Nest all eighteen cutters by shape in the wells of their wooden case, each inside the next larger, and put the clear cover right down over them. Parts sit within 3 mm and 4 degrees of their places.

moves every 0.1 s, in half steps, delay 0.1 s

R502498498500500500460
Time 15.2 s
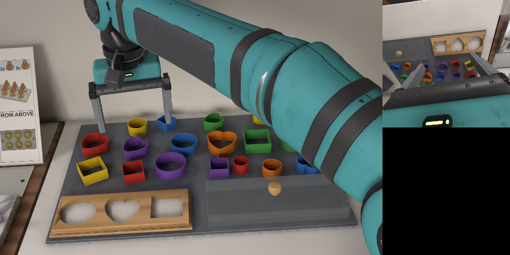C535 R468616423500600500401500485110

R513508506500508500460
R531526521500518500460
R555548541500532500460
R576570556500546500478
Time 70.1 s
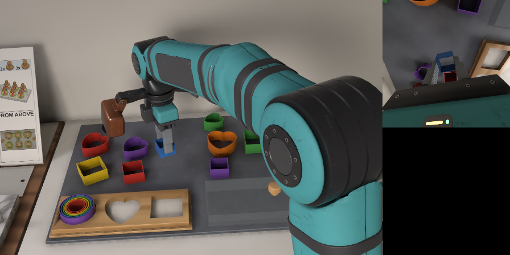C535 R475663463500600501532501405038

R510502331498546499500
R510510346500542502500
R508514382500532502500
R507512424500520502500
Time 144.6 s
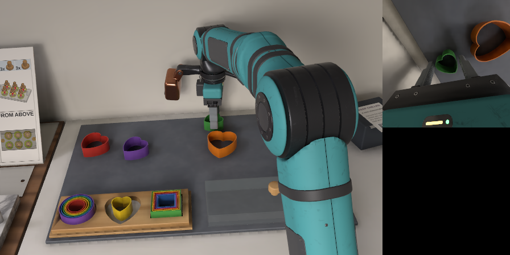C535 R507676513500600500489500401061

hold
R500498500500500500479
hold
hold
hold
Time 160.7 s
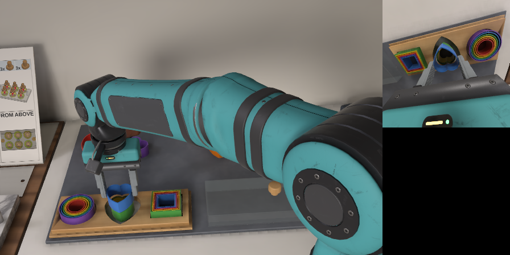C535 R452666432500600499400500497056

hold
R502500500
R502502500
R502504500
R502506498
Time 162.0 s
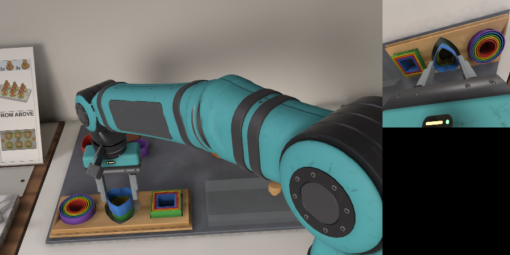C535 R452669432500600499400500498056

R500514498
R502514498
R502512498
R502512500
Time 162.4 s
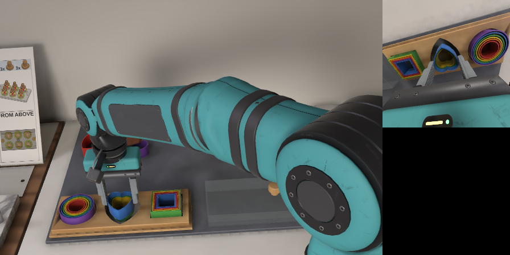C535 R452672432500600499400500498056

R502512500
R502510498
hold
hold
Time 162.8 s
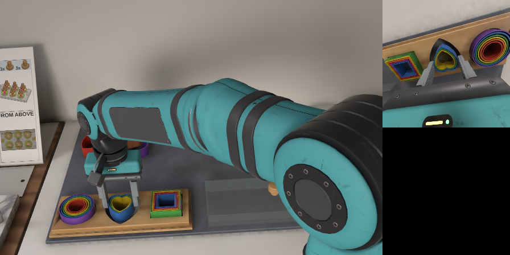C535 R452674432500600499400500498056

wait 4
R504498498
hold
hold
hold
R502498498500500500518
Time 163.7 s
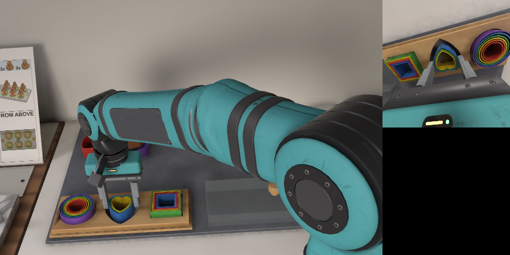C535 R452674432500600499400500498056

hold
hold
R502498500
hold
R502482500
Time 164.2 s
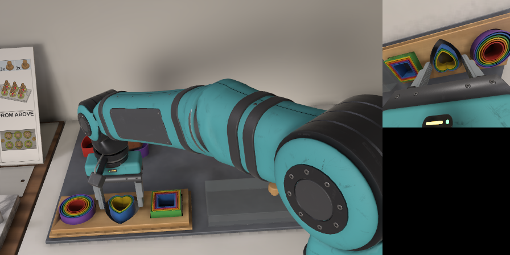C535 R452674432500600499400500498074

R502462500
R504454522500510500500
R505460556500522500500
R507474598500538500500
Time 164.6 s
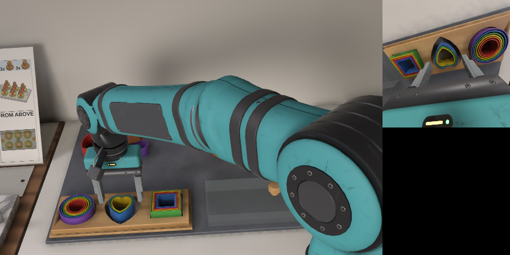C535 R452669435500600499400500502074

R509488632500550500500
R511494652502560500500
R510496660502562500500
R512496661502564500500
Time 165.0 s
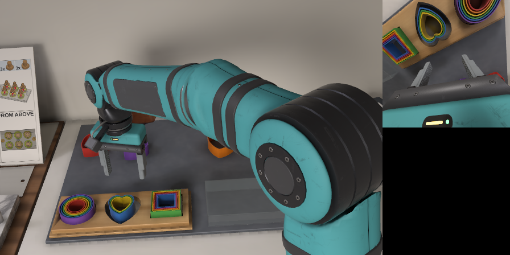C535 R453667456500600499405500530074

R511498662500564500500
R511506653500560500500
R508516638500554500500
R506518600502540499500
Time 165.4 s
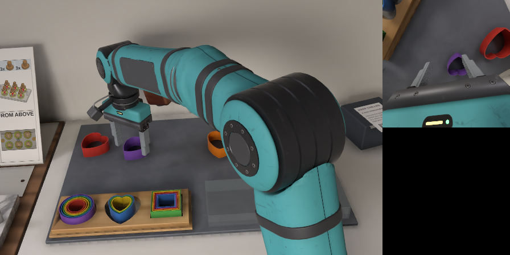C535 R454668480500600499420500559074

R505512558
R505504525
hold
hold
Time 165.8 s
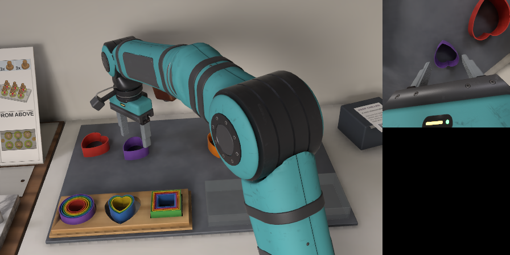C535 R455670488500600499426500567074

hold
R501512499
R501524499
R501532499500502500500
R501528499
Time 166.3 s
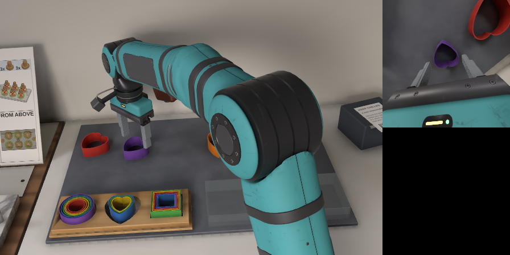C535 R455672488500600500426500567074

R501518499
hold
hold
hold
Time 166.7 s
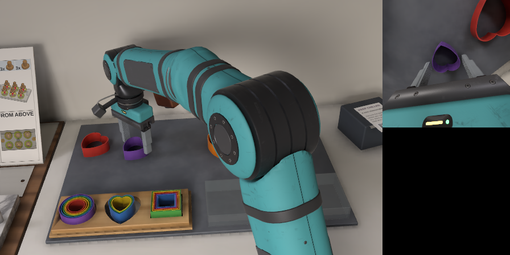C535 R455676488500600500427500568074

hold
R501498499500500500479
hold
hold
hold
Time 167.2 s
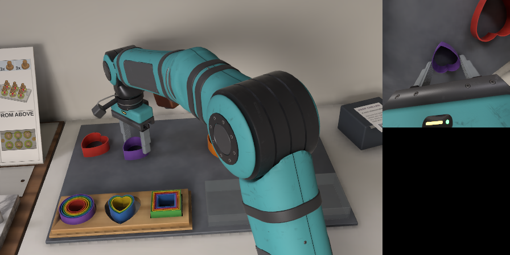C535 R455676488500600499427501568062

R501490499
R501458499
R502424493501498501500
R501418463501486501500
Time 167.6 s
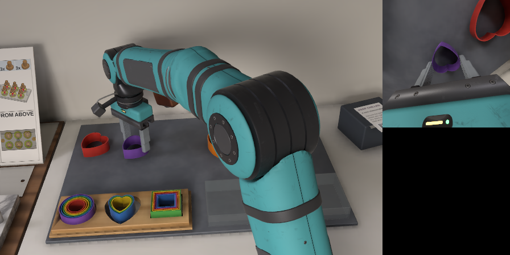C535 R455672488500600500427500568062

R499432428501472501500
R496460388500456500500
R493478360500446500500
R494490343500440500500
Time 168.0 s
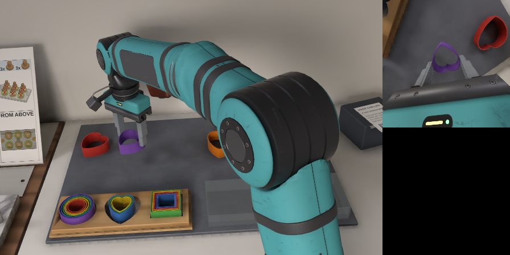C535 R454664474500600500415500553062

R494494336498436501500
R494496336498436501500
R496498337498436501500
R494506349498440501500
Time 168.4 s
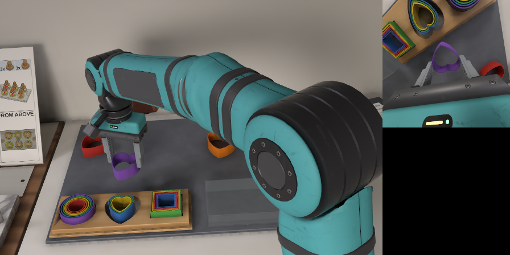C535 R452663449500600500402500522062

R495514368500448500500
R498514409500464500500
hold
R502502480
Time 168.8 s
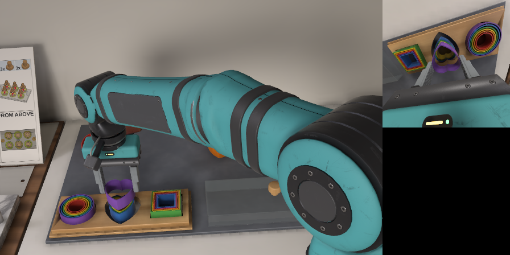C535 R452665433500600500400500499062

hold
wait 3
R502498498
R502500498
R502504498
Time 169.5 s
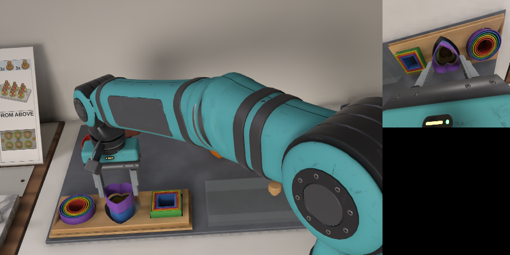C535 R452666432500600500400500498062

R502506498
R502506500
R502506500
R502504498
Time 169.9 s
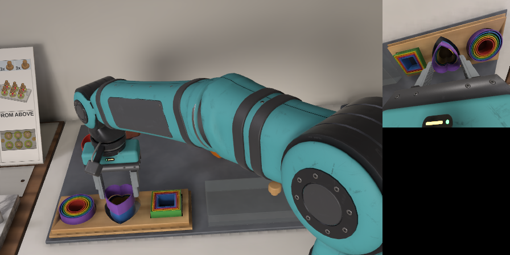C535 R452667432500600500400500498062

R502504498
R502504498
R504508498
R504510498
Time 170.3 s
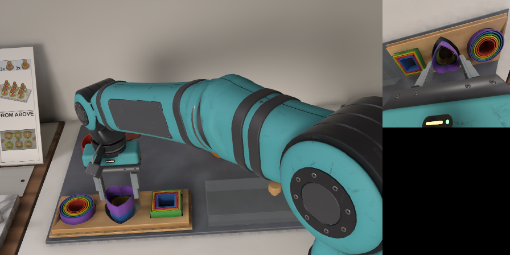C535 R452668432500600500400500498062

R504512498
R504512498
R502514500
R502514500
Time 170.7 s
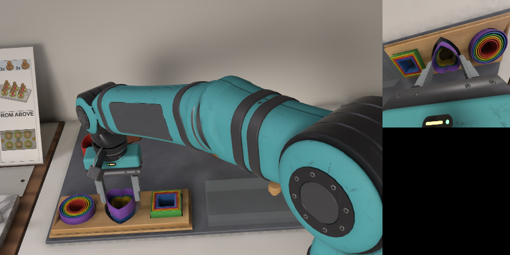C535 R452670432500600500400500498062

R502514500
R502512498
R502512498
R502510498
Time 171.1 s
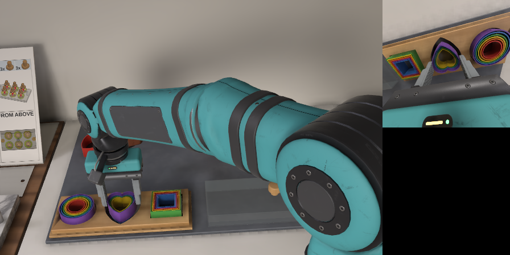C535 R452673432500600500400500498062

hold
hold
R502500498500500502517
hold
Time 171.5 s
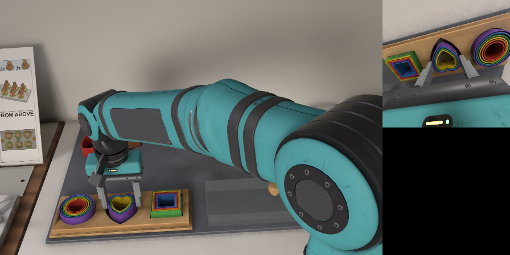C535 R452674432500600500400500498062

hold
R502496498500500500500
hold
R500482500
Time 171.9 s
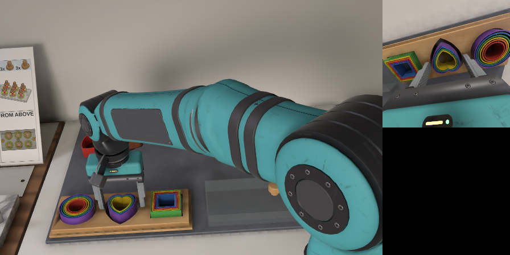C535 R452674432500600500400500498079

R500462500
R492454522500504500500
R481458550500508500500
R464474589500514500500
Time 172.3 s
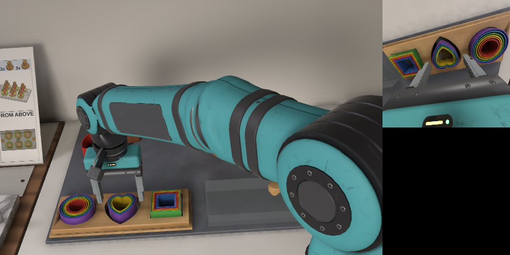C535 R451669435500600500400500499079

R453488618500520500500
R447494634500524500500
R443496642500524500500
R442496644500524500500
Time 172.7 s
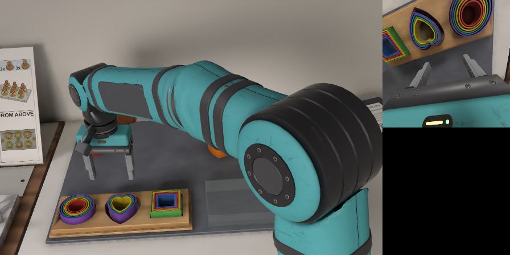C535 R443667454500600499401500510079

R441498647502526502500
R443498647502526502500
R443498645502526502500
R445506636500524500500
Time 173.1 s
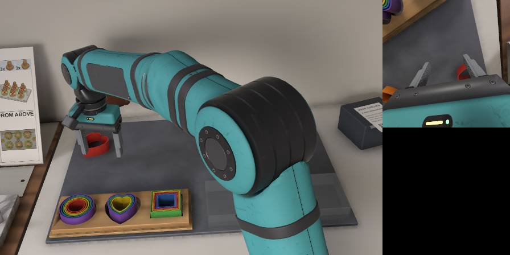C535 R434667477500600500403500524079

R451516621500520500500
R465518589500516500500
R480512552
R492504521
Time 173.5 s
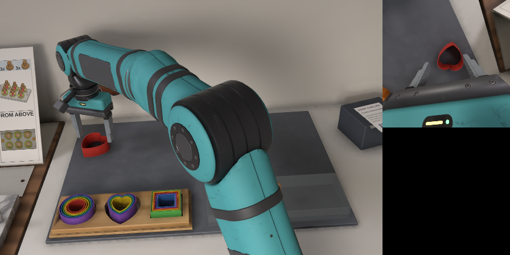C535 R427670493500600499406500533079

hold
hold
hold
R502512499
R502524499
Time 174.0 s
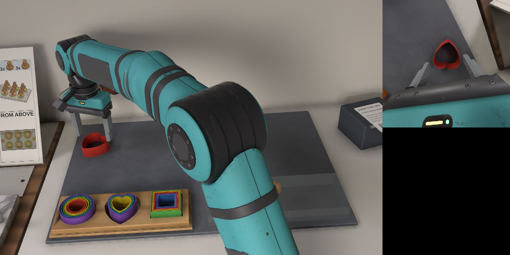C535 R427670494500600499406500534079

R502530499
R502528499
R502518499
hold
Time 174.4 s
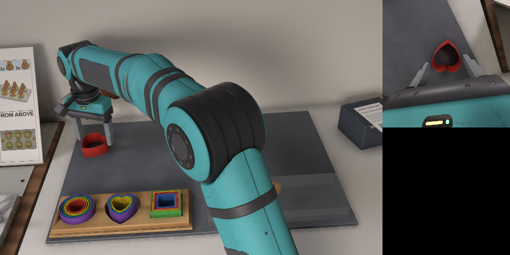C535 R427675494500600499406500534079

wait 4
R501496497
hold
R501494497
hold
hold
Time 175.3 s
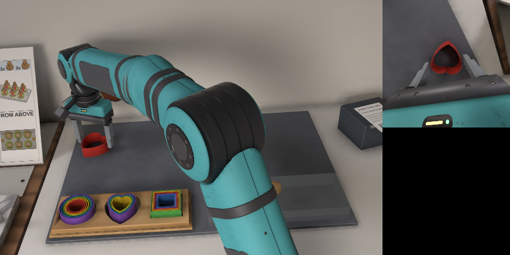C535 R427676494500600499406500534079

R502496499500500500479
hold
hold
hold
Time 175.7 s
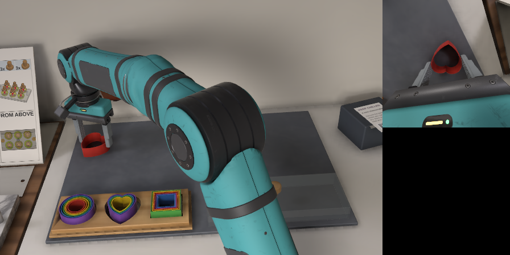C535 R427676494500600499406500534068

R502476499
R502440499
R509418482503494501500
R521422450503486501500
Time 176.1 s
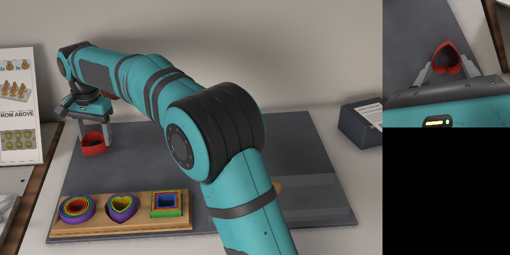C535 R427671494500600499406500534068

R535446413500474500500
R550468383500464500500
R558486364500458500500
R562492356500454500500
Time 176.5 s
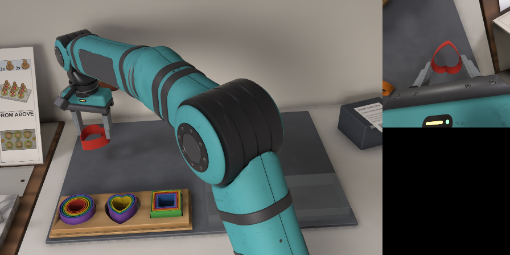C535 R432663481500600500402500521068

R563496351500454500500
R563496350498454500500
R564498348498454500500
R563496351498452500500
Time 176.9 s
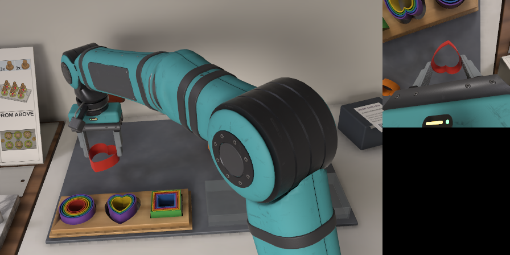C535 R441663459500600500400500496068

R560502358500454500500
R554510370500458500500
R543514399500468500500
R529512437
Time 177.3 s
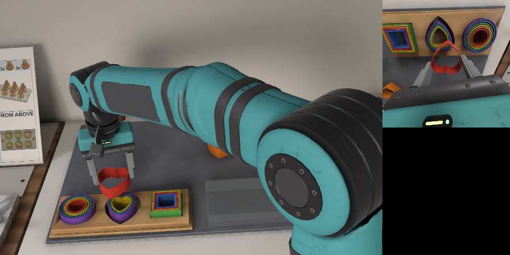C535 R450664437500600500404500472068

hold
hold
hold
hold
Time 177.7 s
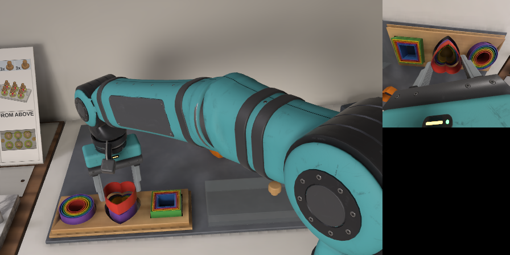C535 R452666432500600500406500467068

hold
R503500497
R503504499
R503506499
R503506499
R503504499
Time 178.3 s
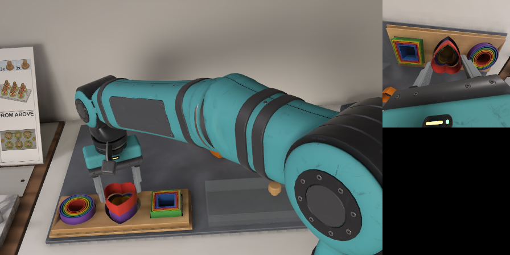C535 R452666432500600500406500467068

R503504499
R501504498
R501506498
R501508498
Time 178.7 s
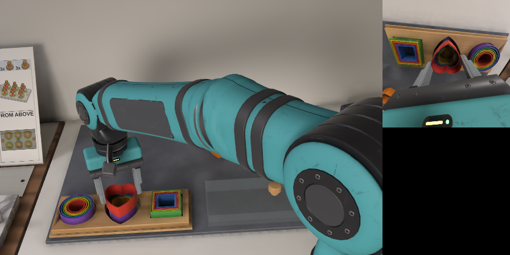C535 R452667432500600500406500467068

R503510499
R503512499
R503512499
R501512498
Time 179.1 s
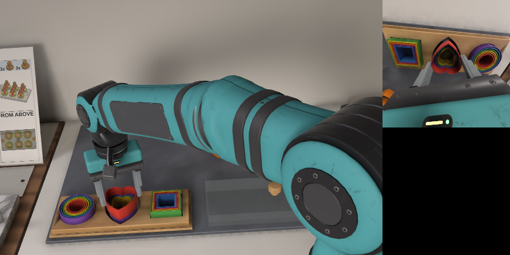C535 R452669432500600500406500467068

R501512498
R501512498
R503514499
R503514499
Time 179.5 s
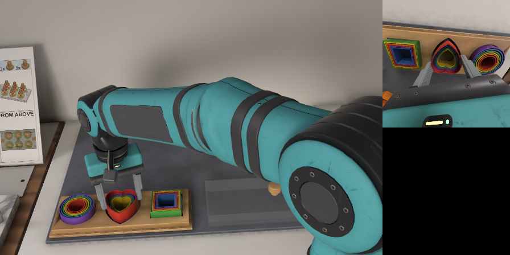C535 R452672432500600500406500467068

R503510499
hold
hold
R503498499
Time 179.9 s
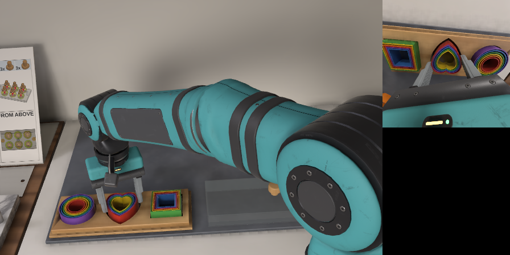C535 R452674432500600500406500467068

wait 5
R501498498500500500518
hold
hold
hold
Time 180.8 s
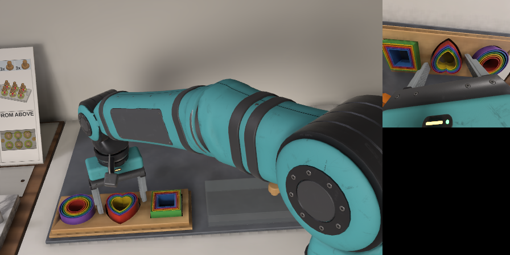C535 R452674432500600500406500467086

R503490499
R503472499
R509456505
R530456528
R557466554
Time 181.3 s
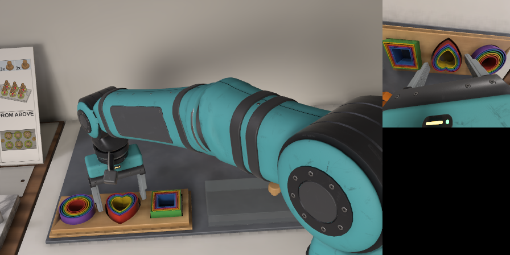C535 R453670432500600500406500467086

R586482581
R605492599
R616496609
R619496612
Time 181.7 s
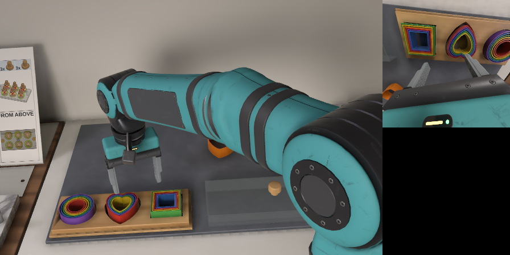C535 R465667444500600499406499467086

R621496613
R621498615501502498500
R622498616
R623498615
